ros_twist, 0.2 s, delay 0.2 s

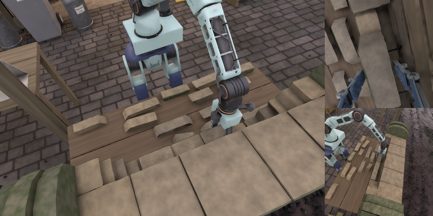R 630 88 193, 0 0 -100, 100 -1 0, 72. Base. Camera 918 -203 919, -57 13 -81, 36 93 -10

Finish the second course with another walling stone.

twist: {linear: {x: -0.091, y: -0.001, z: 0.132}, angular: {x: 0.00, y: 0.00, z: 0.00}}
gripper: {position: 0.072}
cmd_vel: {linear: {x: 0.000, y: 0.000}, angular: {z: 0.00}}
